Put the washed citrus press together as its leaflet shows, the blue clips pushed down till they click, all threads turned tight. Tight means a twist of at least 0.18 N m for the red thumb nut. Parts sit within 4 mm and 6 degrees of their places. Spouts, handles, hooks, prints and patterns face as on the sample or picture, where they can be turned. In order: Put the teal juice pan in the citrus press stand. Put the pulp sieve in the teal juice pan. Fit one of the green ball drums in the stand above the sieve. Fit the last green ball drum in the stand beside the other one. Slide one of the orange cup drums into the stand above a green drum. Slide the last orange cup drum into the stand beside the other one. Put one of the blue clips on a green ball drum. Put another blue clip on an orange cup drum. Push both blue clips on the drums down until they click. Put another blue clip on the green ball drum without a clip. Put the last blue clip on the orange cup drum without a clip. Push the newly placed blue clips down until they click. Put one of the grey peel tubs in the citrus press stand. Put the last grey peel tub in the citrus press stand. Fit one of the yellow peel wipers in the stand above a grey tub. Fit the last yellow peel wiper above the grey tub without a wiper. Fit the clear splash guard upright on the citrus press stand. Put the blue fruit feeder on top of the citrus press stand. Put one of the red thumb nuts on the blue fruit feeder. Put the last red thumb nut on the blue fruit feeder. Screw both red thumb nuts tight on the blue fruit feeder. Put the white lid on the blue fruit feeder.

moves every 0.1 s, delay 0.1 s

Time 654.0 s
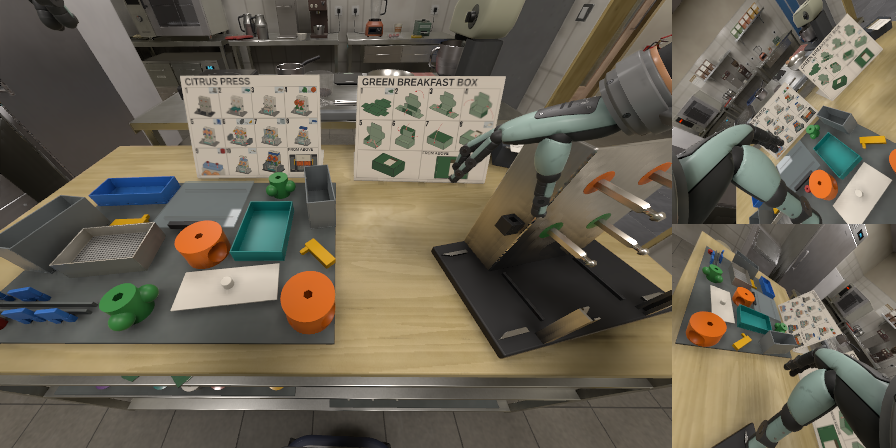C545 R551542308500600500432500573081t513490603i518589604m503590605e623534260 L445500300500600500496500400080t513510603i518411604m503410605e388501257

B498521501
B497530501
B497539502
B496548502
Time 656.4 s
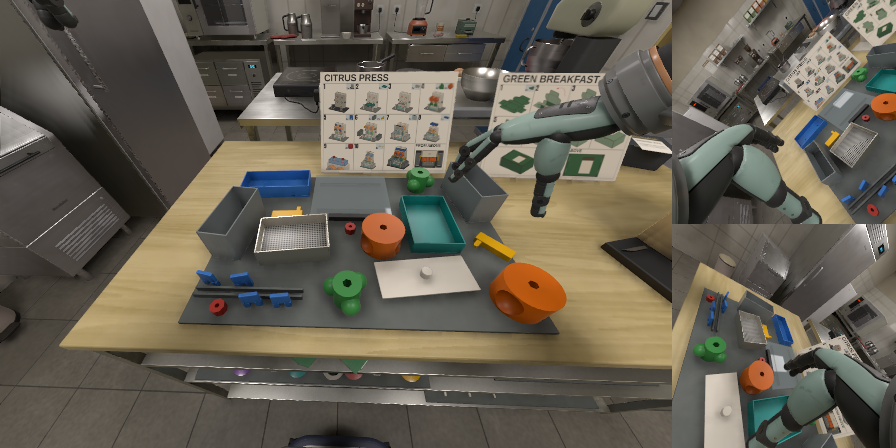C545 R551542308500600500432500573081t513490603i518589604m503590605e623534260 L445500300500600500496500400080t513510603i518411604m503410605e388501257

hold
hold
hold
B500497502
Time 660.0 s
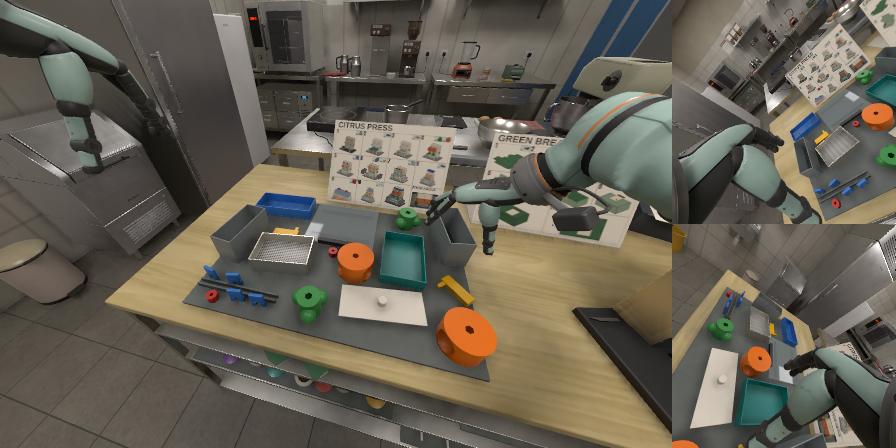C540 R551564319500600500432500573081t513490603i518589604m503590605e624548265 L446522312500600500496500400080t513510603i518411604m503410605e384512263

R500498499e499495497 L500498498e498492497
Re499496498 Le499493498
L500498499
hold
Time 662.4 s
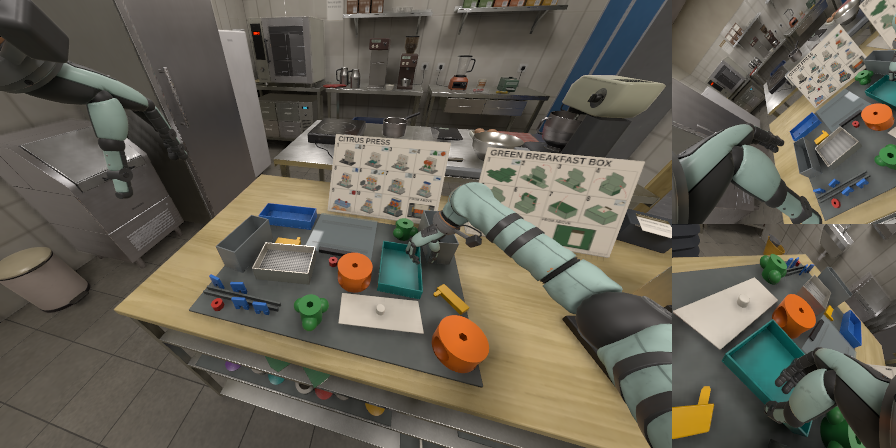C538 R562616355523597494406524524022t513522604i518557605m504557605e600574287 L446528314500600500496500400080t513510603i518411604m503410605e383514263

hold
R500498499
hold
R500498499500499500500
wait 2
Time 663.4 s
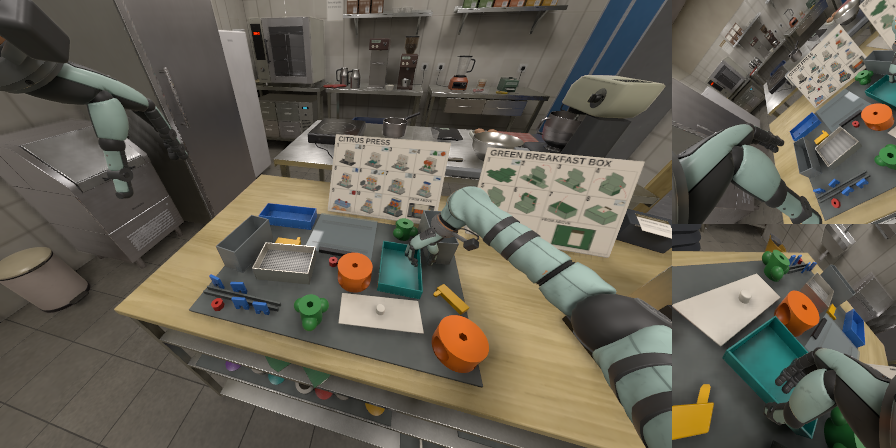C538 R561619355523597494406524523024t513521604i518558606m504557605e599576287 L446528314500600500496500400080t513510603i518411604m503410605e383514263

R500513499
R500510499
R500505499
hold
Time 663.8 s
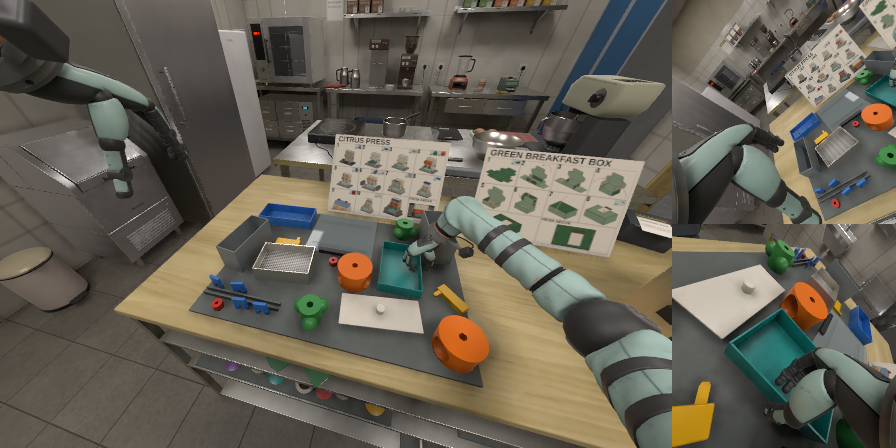C538 R561625356523597494406524523024t513521604i518558606m504557605e597579287 L446528314500600500496500400080t513510603i518411604m503410605e383514263

hold
hold
Rt500505500i500493500m500495500
hold
Rt500505500i500493499m500495500
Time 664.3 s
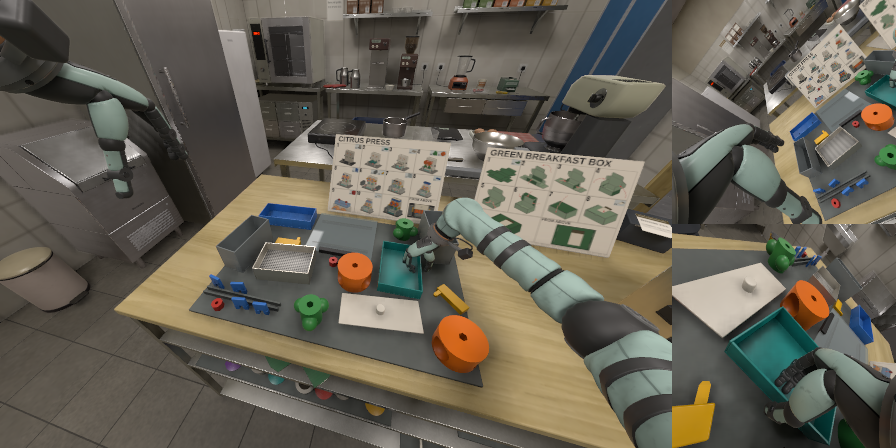C538 R561626356523597494406524523019t513523605i518554606m504555605e597579286 L446528314500600500496500400080t513510603i518411604m503410605e383514263

Rt500504500i500493499m500495500
Rt500504500i500494500m500495500
Rt500504500i500495500m500495500
Rt500505500i500495500m500495500
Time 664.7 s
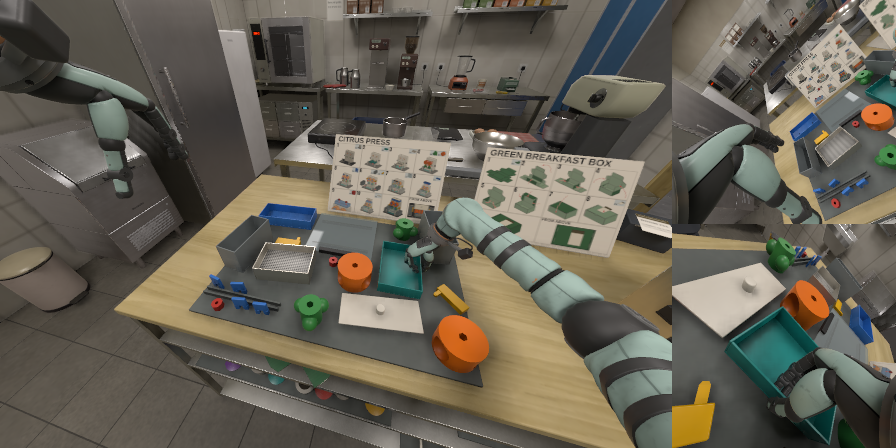C538 R561626356523597494406524524007t513529605i518547606m504549605e597579286 L446528314500600500496500400080t513510603i518411604m503410605e383514263

Rt500505500m500495500
Rt500503500i500499500m500495500
Rt500505498i500496498m500499499
Rt501510496i499493497m500499498
Rt501514494i499490496m500497497
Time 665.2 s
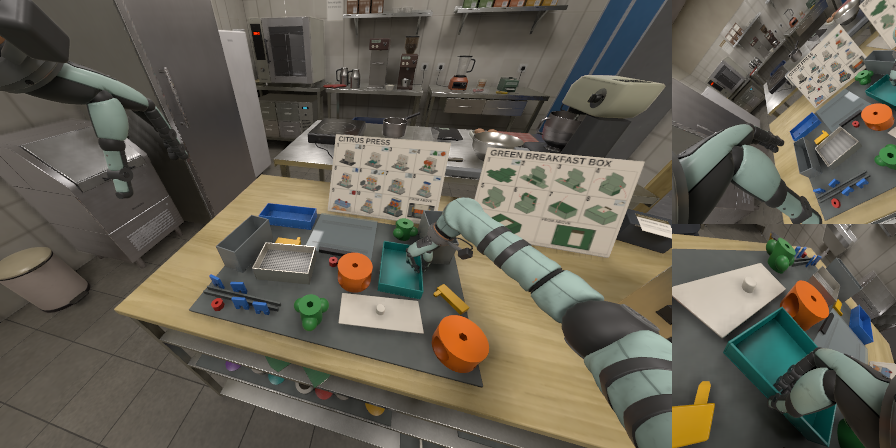C538 R561626356523597494406524524000t513531605i518544605m503545605e597579286 L446528314500600500496500400080t513510603i518411604m503410605e383514263

R500493499i499491496
R500484499i499490496
R500471499
R500458498
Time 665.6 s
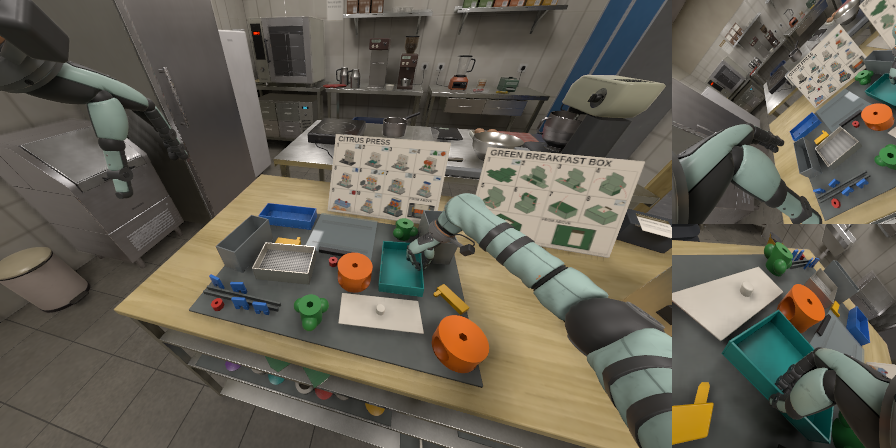C538 R561621356523597494406524524000t513533604i518543605m503544605e598578287 L446528314500600500496500400080t513510603i518411604m503410605e383514263

R501448498
R500445499
R500444499
R500443499t502511497m501494498
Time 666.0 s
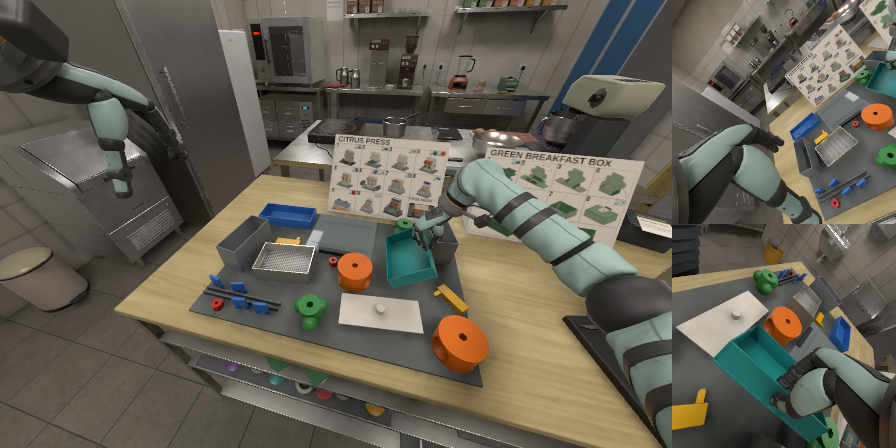C538 R561599356524597495406524524000t512534603i518544606m503546605e600567289 L446528314500600500496500400080t513510603i518411604m503410605e382514263

R499450497501503501500
R500463494504509503500
R501479491506513505500
R502494489506515505500
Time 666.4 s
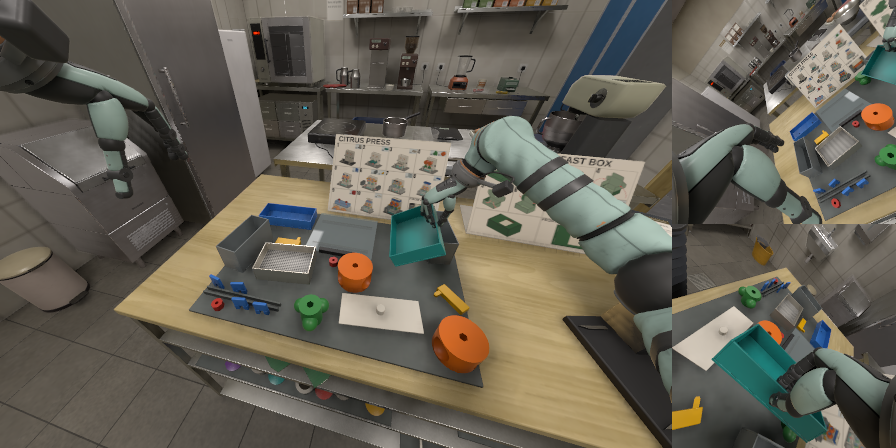C538 R561581354521598497408520533000t512534604i518544606m504546606e603556289 L446528314500600500496500400080t513510603i518411604m503410605e383514263

R502503489506516505500
R501505489507517506500
R500505489507517506500e516515481
R500505489507516506500
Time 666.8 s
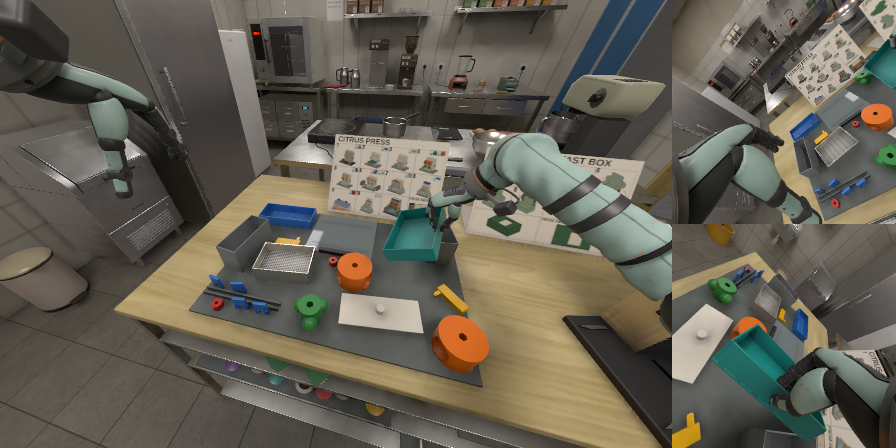C538 R561583350513599503418509557000t512534604i518544606m504546606e612560281 L446528314500600500496500400080t513510603i518411604m503410605e382514263

R500505489507516506500
R500506488506516506500
R500505489506516505500t503511496m500493496
R500505489507517505500
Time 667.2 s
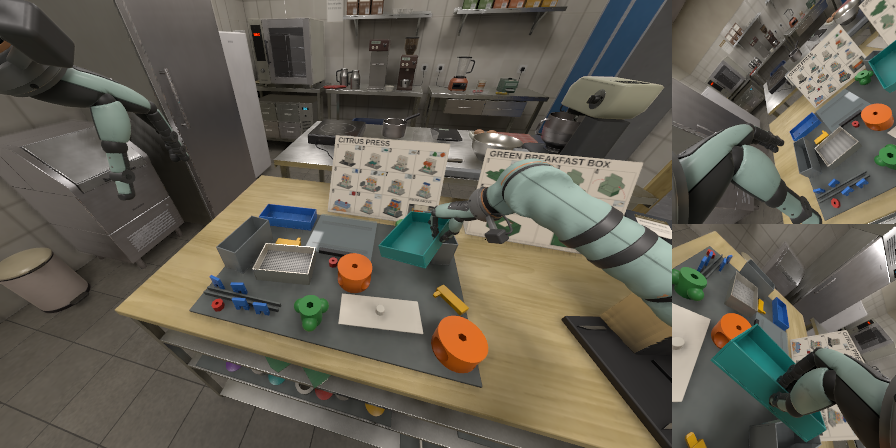C538 R561587346506599511437495577000t513533604i518544606m504546606e620565271 L446528315500600500496500400080t513510603i518411604m503410605e382514263

R500505489507517506500
R500505488507516506500
R500505488507516505500
R500505489507516505500
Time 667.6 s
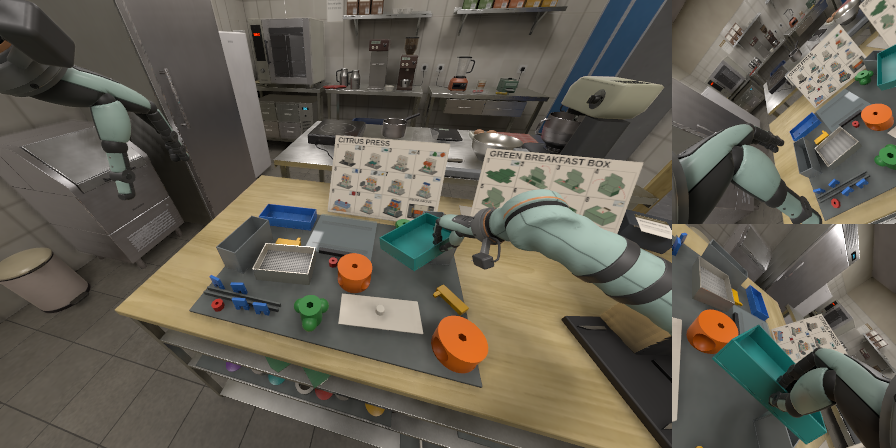C538 R561589342502598520457483588000t513533604i518544606m504545606e623568265 L446528315500600500496500400080t513510603i518411604m503410605e382514263

R500505489507517505500
R500506489507517505500
R499505489507516506500
R499505489506516506500
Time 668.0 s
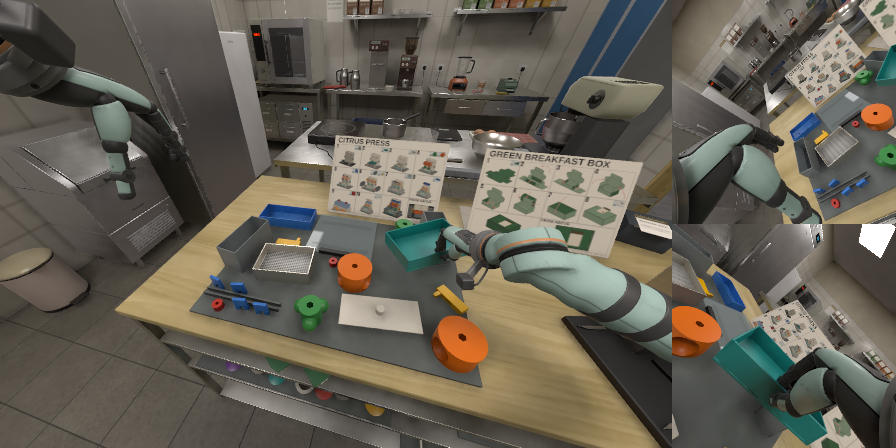C538 R561592338501595530482471594000t513533604i518544606m504545606e624573261 L446528315500600500496500400080t513510603i518411604m503410605e382514263

R500504490506515504500
R500503492505512503500
R499502495503507502500
hold
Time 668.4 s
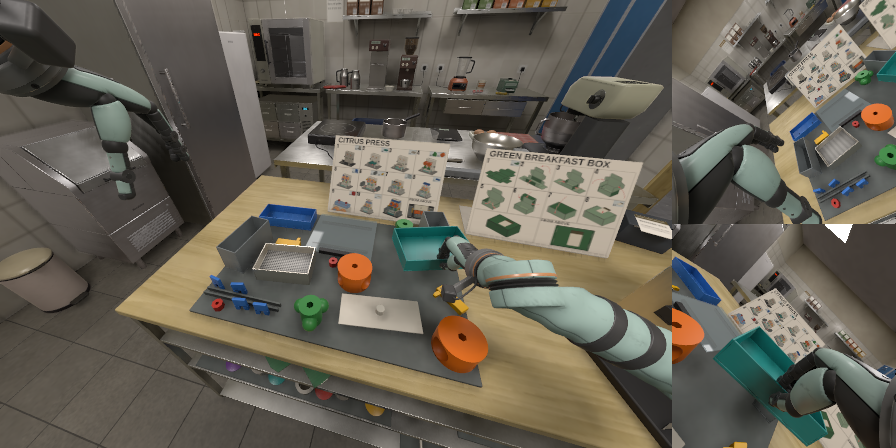C538 R561595335501593537503463593000t513533604i518544606m504545606e622580259 L446528315500600500496500400080t513510603i518411604m503410605e382514264

hold
hold
hold
hold
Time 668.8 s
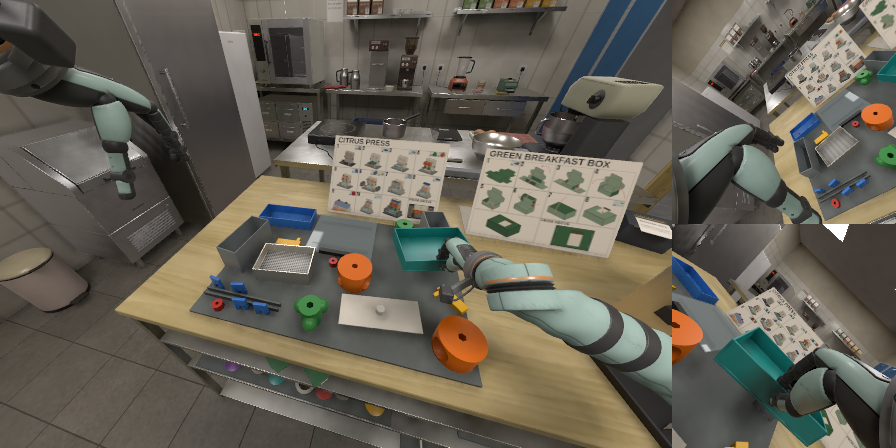C538 R561595335502593537504463593000t513533604i518544606m504545606e622581259 L446528315500600500496500400080t513510603i518411604m503410605e382514263

R500498498 B498500495
B491501481
B483502464
B477502451
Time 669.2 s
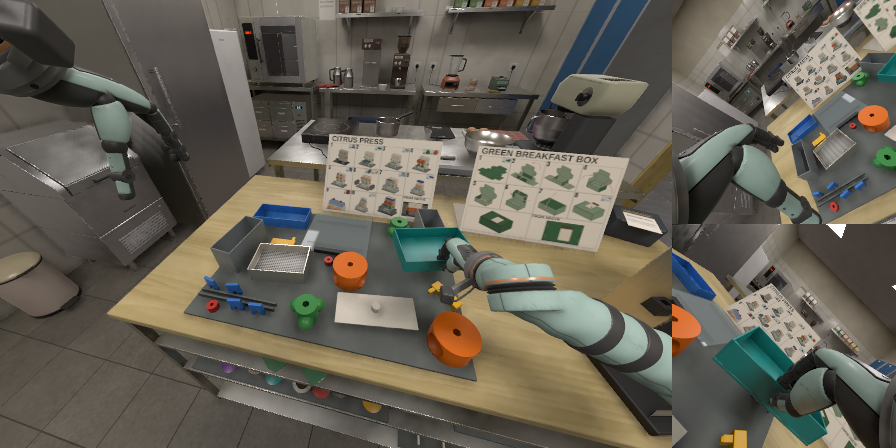C538 R561595334502593537503463593000t513533604i518544606m504545606e621581260 L446528314500600499496499400080t513510603i518411604m503410605e382514261

B475502447
B477502452
B484501465
B493501483
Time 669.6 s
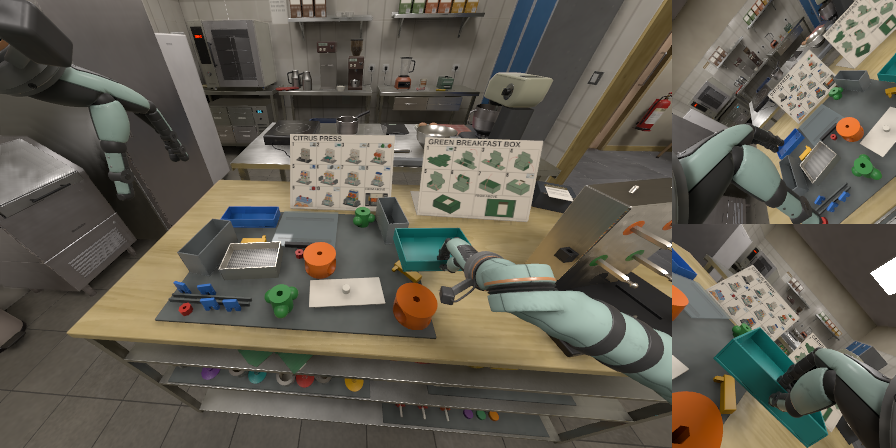C538 R561594335501593538503462592000t513533604i518544606m504545605e621581263 L446528315500600500496500400080t513510603i518411604m503410605e381514264

hold
hold
hold
R501496496
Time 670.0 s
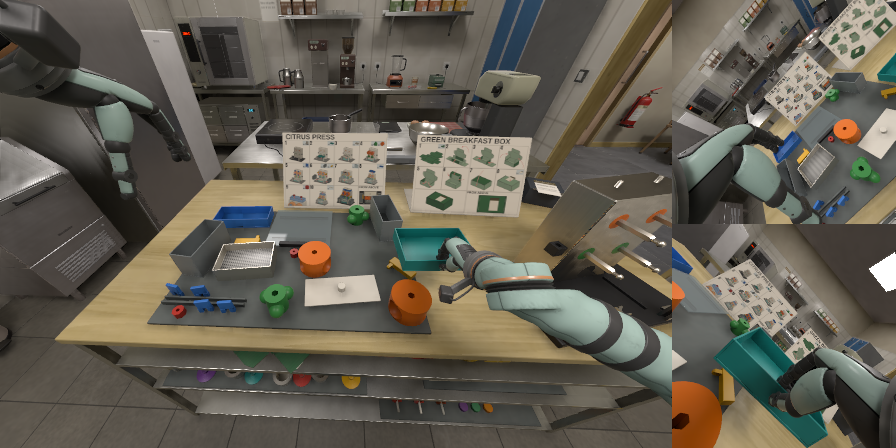C538 R561595335502593537503463593000t513533604i518544606m504545605e622581258 L446529315500600499496499400080t513510603i518411604m503410605e383514263

hold
hold
hold
hold
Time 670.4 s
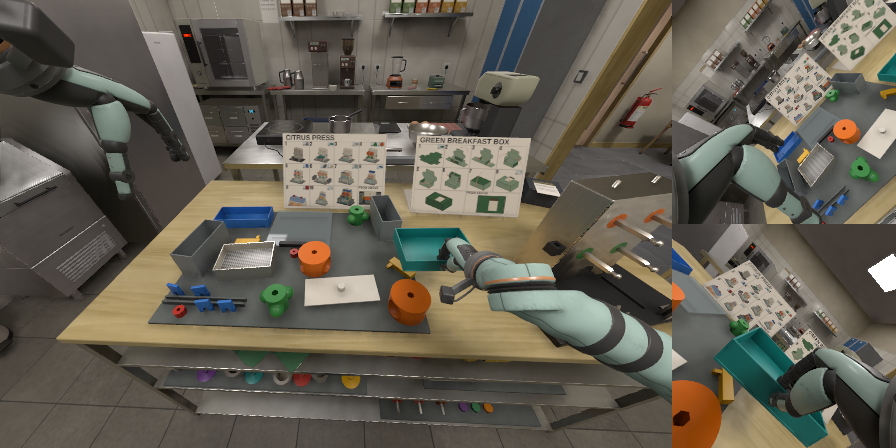C538 R561595335501593537503462593000t513533604i518544606m504545605e622581259 L446528315500600500496500400080t513510603i518411604m503410605e382514264

L498510505502500500500t500495501i500505501m500505500
L496522510504499500500t500490501i500510501m500511500
L493533516505498500500t500489501i500512501m500512500
L492542521506498500500t500488500i500511500m500512500
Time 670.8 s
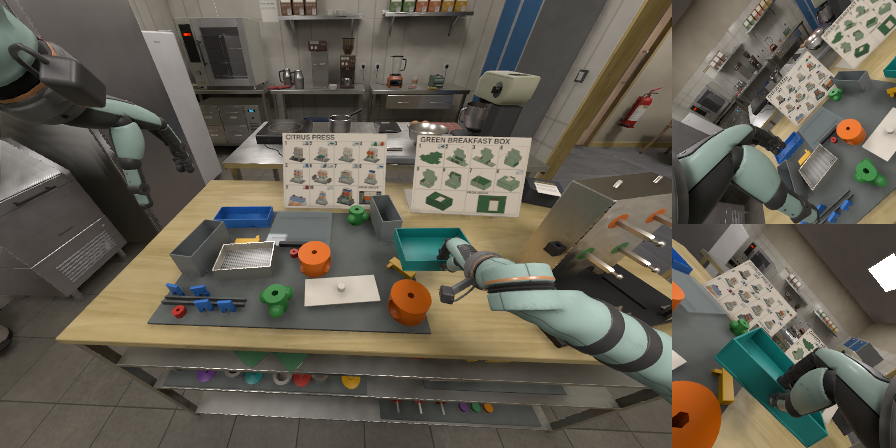C538 R561595335501593537503463593000t513533604i518544606m504545605e622581259 L445535319500600503497503400072t513503605i518419606m504418605e381516263

L492546523507498500500t500489500i500511500m500512500
L492547524507498500500t500489500i500511500m500512500
L492547524507498500500t500488500i500511500m500512500
L492546523508498500500t500489500i500511500m500511500
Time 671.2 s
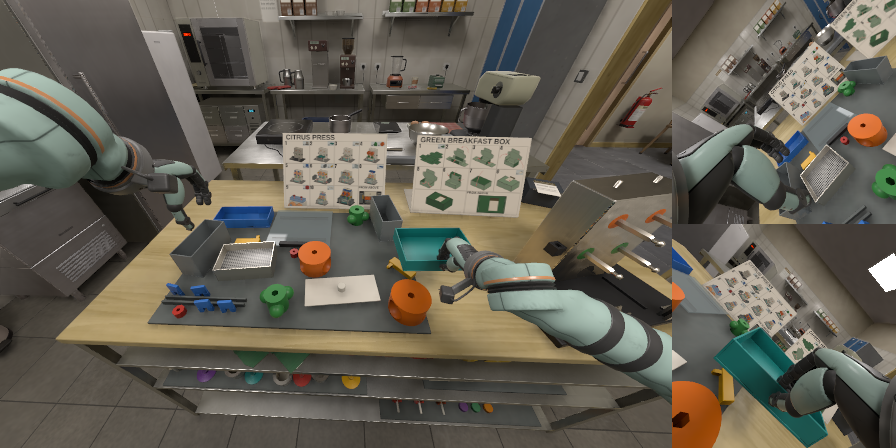C538 R561595335502593537503463593000t513533604i518544606m504545605e622581259 L441556330500599513501513401044t513490605i518433606m504433605e378525263

L492547523508498500500t500491500i500506500m500505500
L492547524507498500500t500497500i500504500m500504500
L492547524507498500500t500501500m500501500
L492547523508498500500t500493498i500507498m500504499
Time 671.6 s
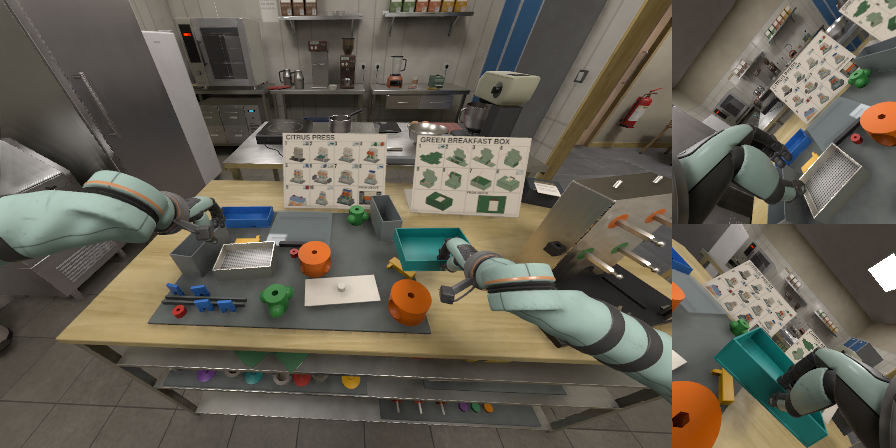C538 R561595334502593537503463593000t513533604i518544606m504545605e622581259 L437580343499597524504524403027t513481605i518442606m504441605e376537267

L493547522507498500500t500498500i500501500m500501500
L494547519506498500500t500494499i500503499m500502499e503528512
L495547514505499500500t500501500i500497500m500499500e505527511
L497545509503499500500i500498500
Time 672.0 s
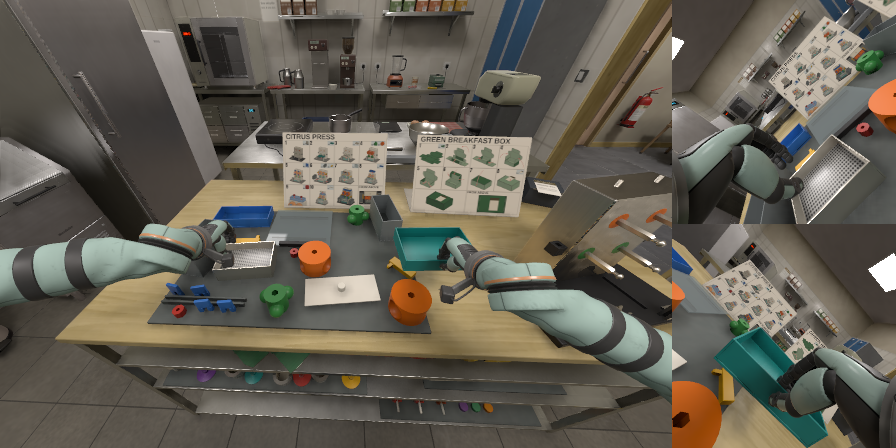C538 R561595334502593537503463593000t513533604i518544606m504545605e622581259 L435598350498595532506532405020t513477604i518445605m504443605e377546271

L498537504502499500500
L499527500
L500513499
hold
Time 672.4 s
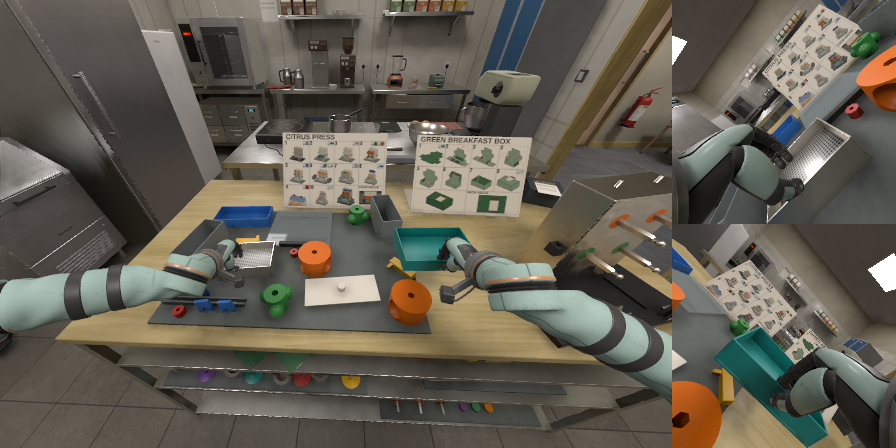C538 R561595334502593537503463593000t513533604i518544606m504545605e622581259 L434613352498594534506534406023t513478604i518443605m504442605e379556273

L500499499
hold
hold
hold
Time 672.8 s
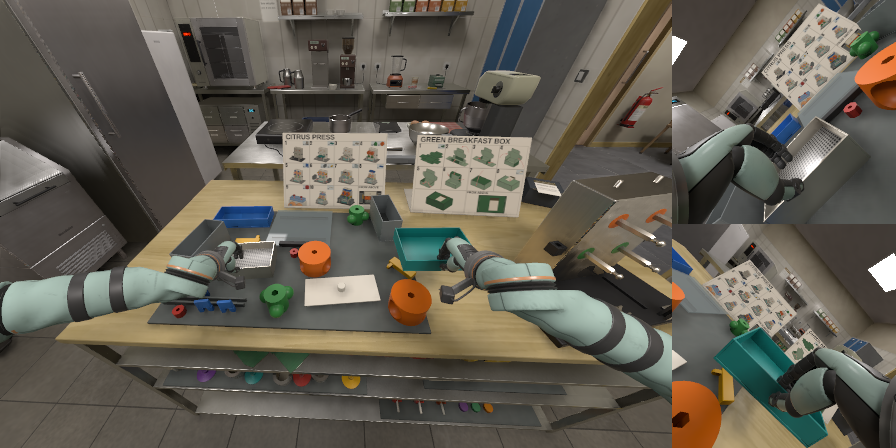C538 R561595334502593537503463593000t513533604i518544606m504545605e622581259 L434614353498594534506534406023t513478604i518443605m504442605e379557273

hold
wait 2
L500497498
L500496498
hold
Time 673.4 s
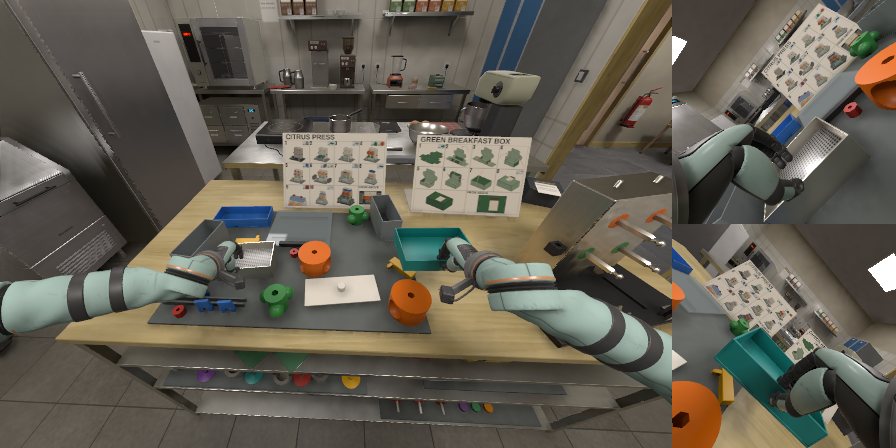C538 R561595334502593537503463593000t513533604i518544606m504545605e622581259 L434614352498594534506534406023t513478604i518443605m504442605e379557273

hold
hold
L500504500500499500500
L500510501
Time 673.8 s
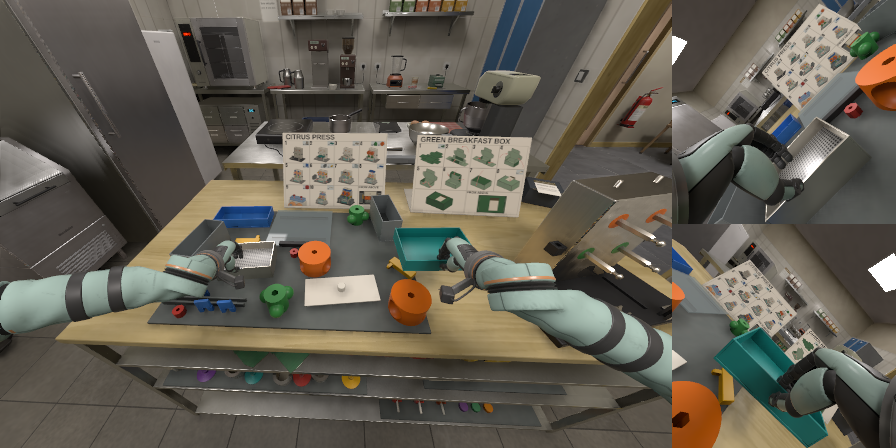C538 R561595334502593537503463593000t513533604i518544606m504545605e622581259 L434613352498594534506534406023t513478604i518443605m504442605e379557273

L500513500500499501500
L500513499
L500512499
L500510499
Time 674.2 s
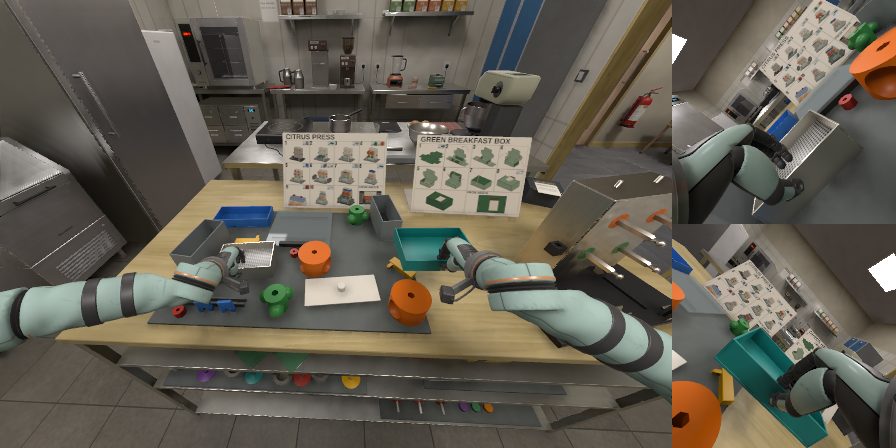C538 R561595334502593537503463593000t513533604i518544606m504545605e622581259 L434620353497594534507534406023t513478604i518443605m504442605e380561274

L500505499
hold
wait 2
Lt500497500i500504500m500504500
hold
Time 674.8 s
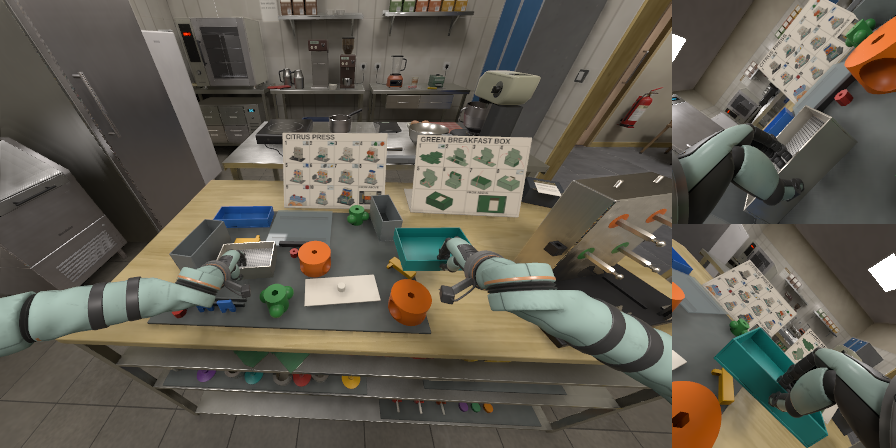C538 R561595334502593537503463593000t513533604i518544606m504545605e622581259 L434622353497594534507534406023t513478604i518443605m504442605e380563275

Lt500497500i500504500m500504500
Lt500497500i500504500m500504500
Li500504500m500504500
Lt500497500i500504500m500504500
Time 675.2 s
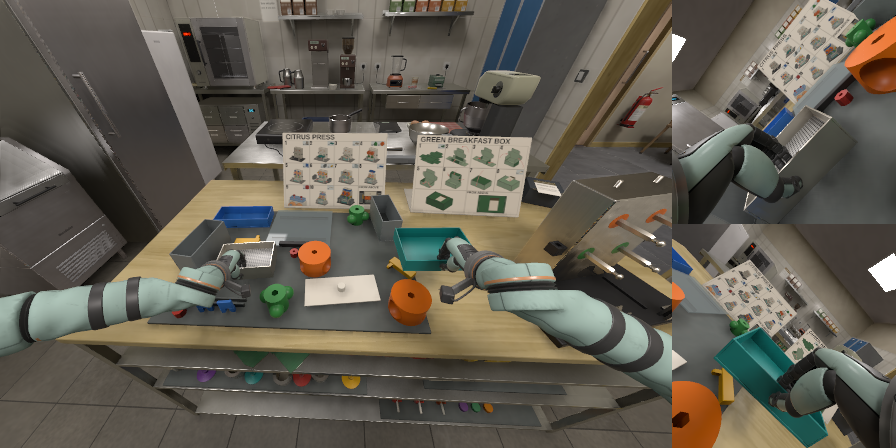C538 R561595334502593537503463593000t513533604i518544606m504545605e622581259 L434622353497594534507534406015t513475604i518447605m504447605e380563274

Li500504500m500504500
Lt500497500i500504500m500504500
Li500505500m500505500
Lt500497500i500505500m500505500
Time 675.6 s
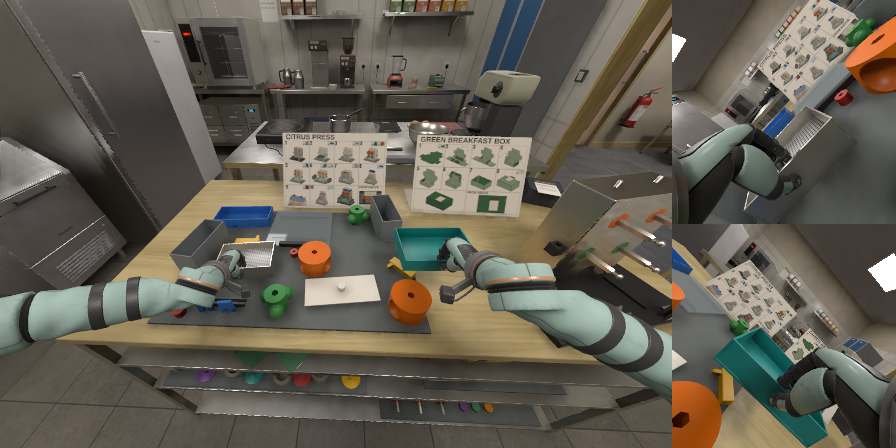C538 R561595334502593537503463593000t513533604i518544606m504545605e622581259 L434622353497594534507534406007t513472604i518452605m504452605e380563274

Lt500497501i500505500m500505500
Lt500497501m500499500
Lt499500500i500502499m500501499
Lt500495498i499505498m500502499
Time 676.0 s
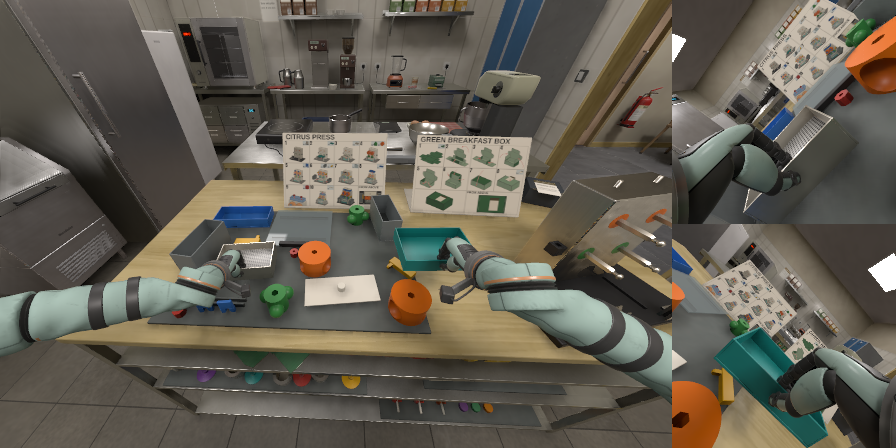C538 R561595334502593537503463593000t513533604i518544606m504545605e622581259 L434622353497594534507534406001t513470605i518456606m504456606e380563274

Lt501489495i499508496m500505498
Lt502485494i499508496
L500494499i500506497
L500486499t502486495
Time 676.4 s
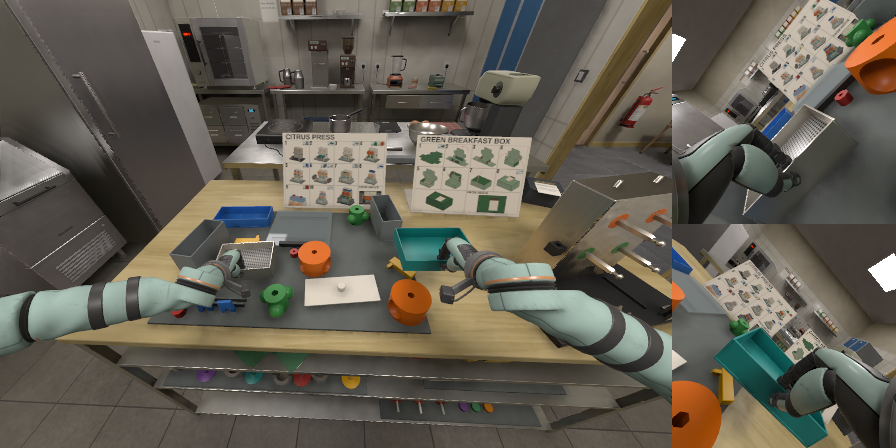C538 R561595334502593537503463593000t513533604i518544606m504545605e622581259 L434622353497594534507534406000t513471604i517459605m503458604e380563275

L500474499e498484500
L500461499e497477499
L500453499501499500500i499503498m500504498e497474498
L501449499
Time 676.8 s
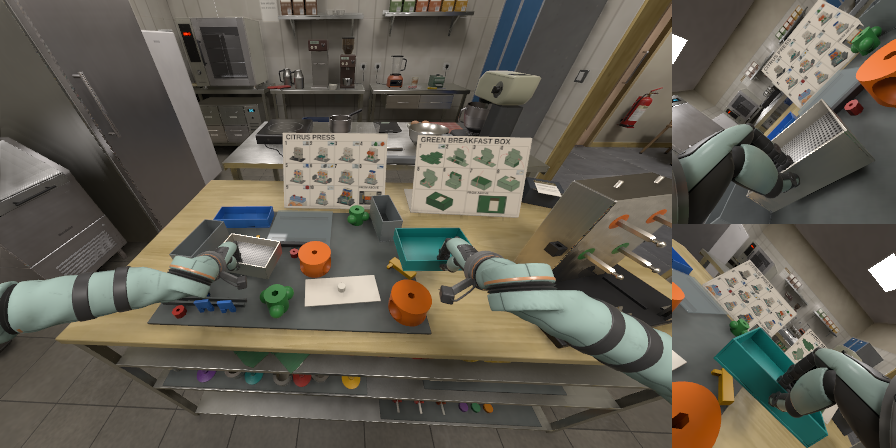C538 R561595334502593537503463593000t513533604i518544606m504545605e622581259 L434610353497594534508534406000t511471604i518460605m503457605e379553273

L503449497501501500500
L507452493501502500500
L516466487502504500500
L528488478504507500500
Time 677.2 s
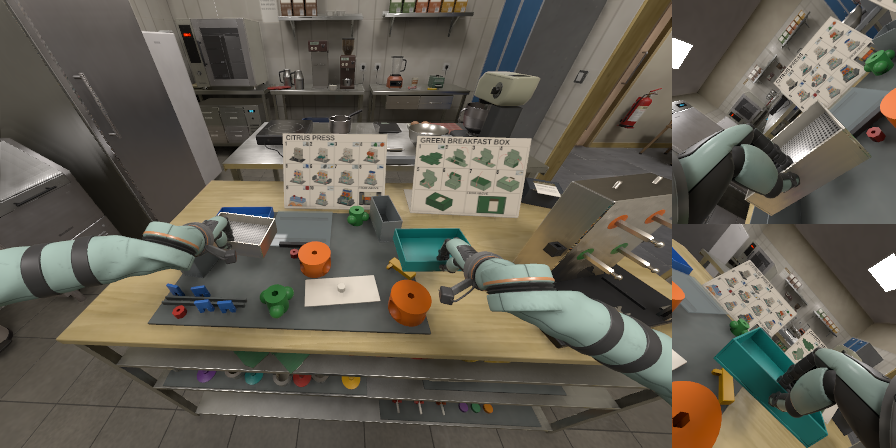C538 R561595335502593537503463593000t513533604i518544606m504545605e622581259 L436591352497594534507535406000t511471604i517460605m503457605e378546272

L531503476505508500500
L524507481504506499500
L515504488502504499500
L506501494t505486495m501505497
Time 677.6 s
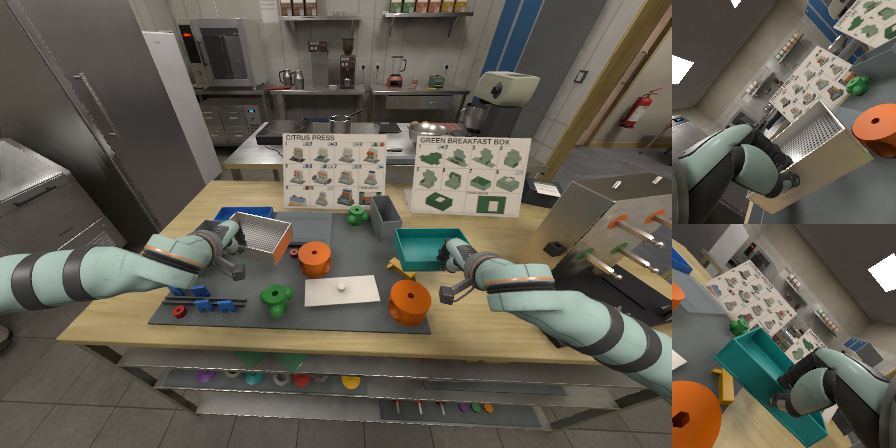C538 R561595335502593537503463593000t513533604i518544606m504545605e622581259 L447590344501592540498540408000t511471604i517460605m503457605e378548273

Le502499502
L500498499501500500500
L500497499
hold
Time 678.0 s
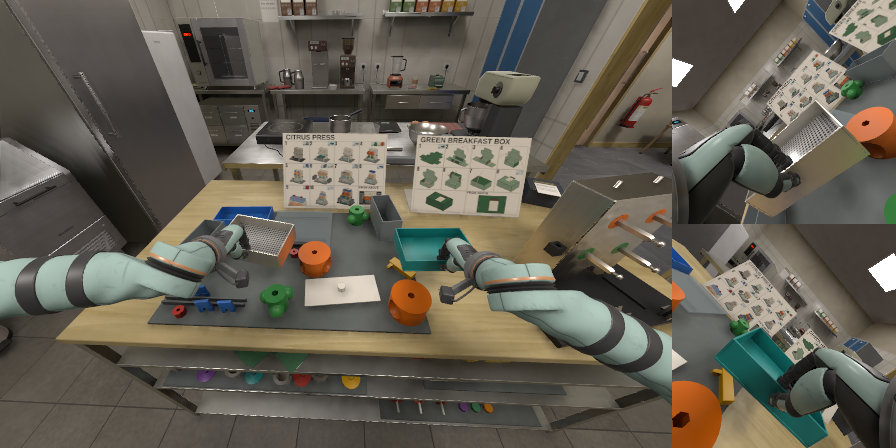C538 R561595334502593537503463593000t513533604i518544606m504545605e622581259 L449591342502591540496540409000t512471604i517460605m504457605e379548274

hold
hold
B496497500
B489491501
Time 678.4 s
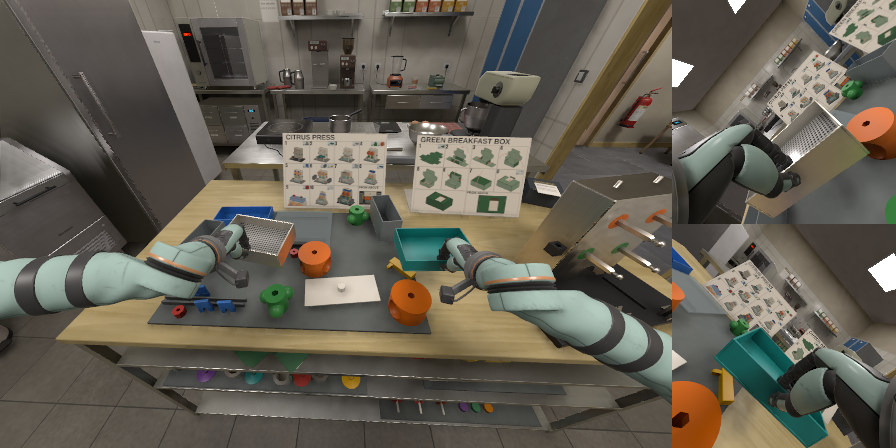C538 R561595334502593537503463593000t513533604i518544606m504545605e622581258 L449591342502591541496541409000t512471604i517460605m504457605e379548273

B481484503
B473479504
B466473504
B461468505
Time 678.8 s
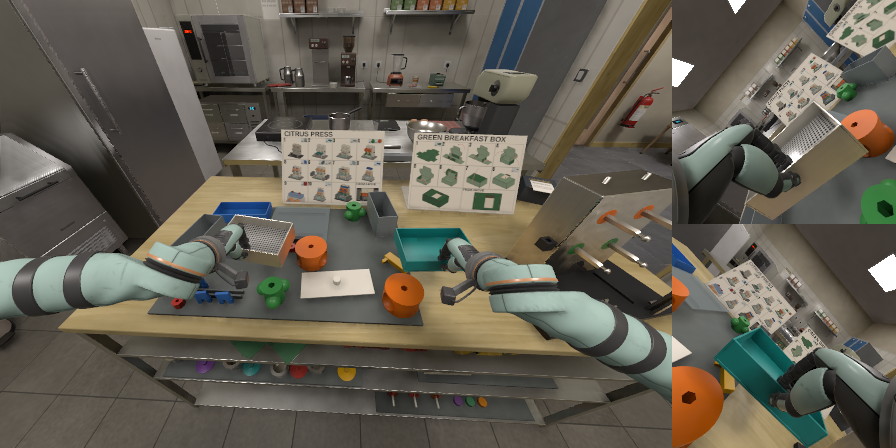C538 R561595333502593537503463593000t513533604i518544606m504545605e625581255 L449591341502591540496541409000t512471604i517460605m504457604e381547270

B456464506
B452462506
B450460506
B448458506
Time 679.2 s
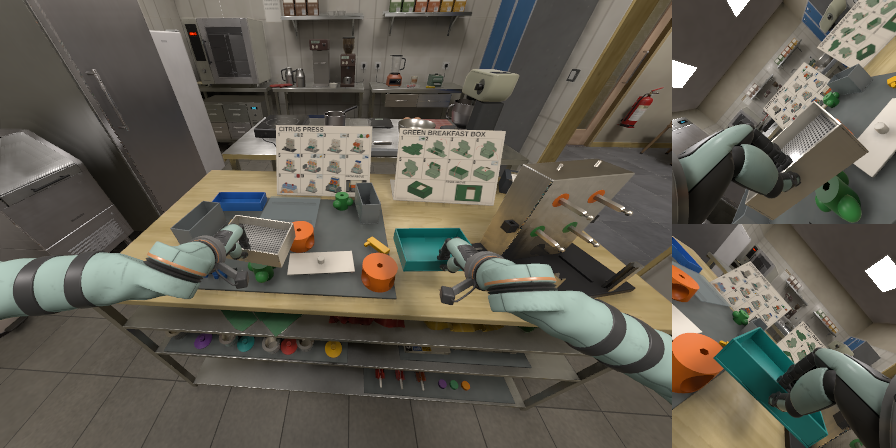C538 R561595334502593537503463593000t513533604i518544606m504545605e622581258 L449591342502591541496541409000t512471604i517460605m504457604e379548273

B448458507
B449459507
B452461506
B455463505
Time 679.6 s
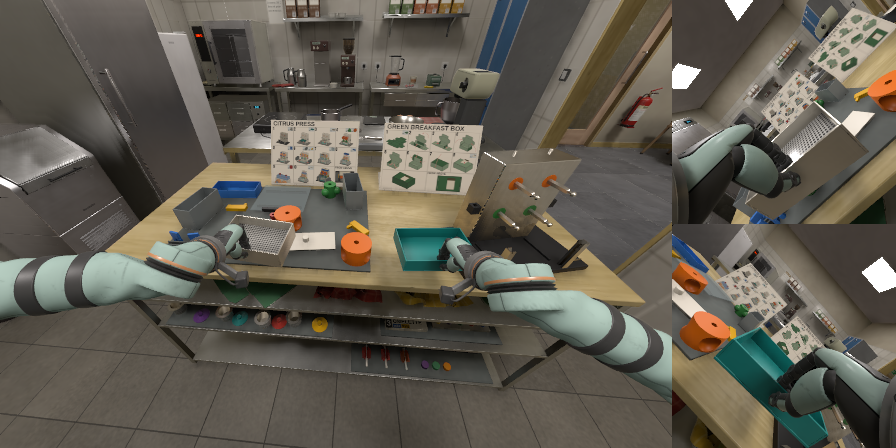C538 R561595335501593537503462593000t513533604i518544606m504545605e622581259 L449591342502591541496541409000t513471604i517460605m504457604e378548274

B460467505
Lt504485495i500503499 B465472505
B472477504
B479483502
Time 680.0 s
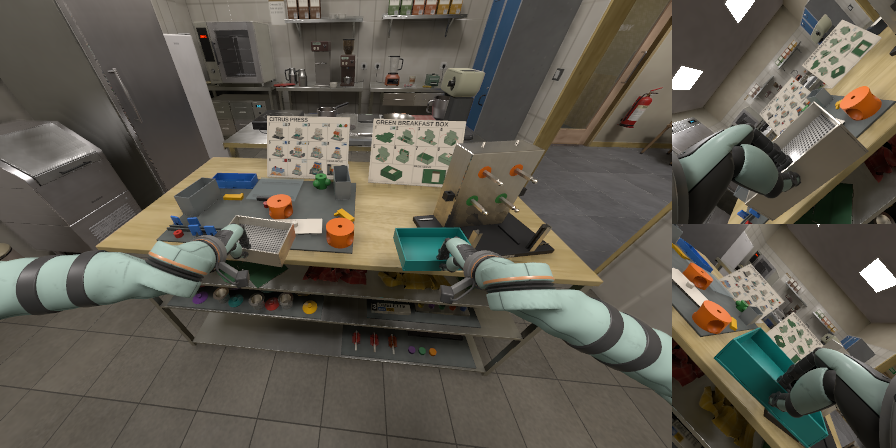C538 R561595335501593537504463593000t513533604i518544606m504545605e622581259 L448591343501591541496541409000t513470604i518459605m504457605e379548273

B486490501
Li499507497m500504498 B494495501
B500494501
B502485503
